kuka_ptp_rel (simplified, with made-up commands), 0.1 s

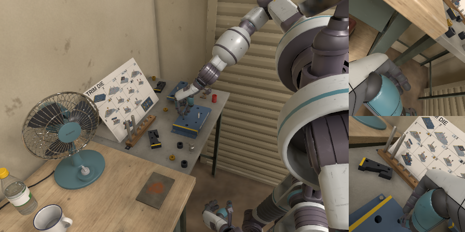R joints -48 105 20 129 23 -34 78, 495 -350 938, 3 1 -100, 98 22 3, 0, tips 21 46 153, 24 71 155, 9 55 79. L joints -16 49 -38 125 36 -23 77, 221 25 778, -20 -90 -39, -87 -2 49, 40, tips 21 -27 153, 30 -88 155, 6 -88 154. Torso joints 559. Base. Camera 211 596 1695, 26 -74 -62, -95 -31 -4

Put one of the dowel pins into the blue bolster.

R: PTP_REL {A1 -0.69, A2 0.13, A3 0.39, A4 0.06, A5 -0.88, A6 -0.53, A7 0.49}
R: GRIP(0.1)
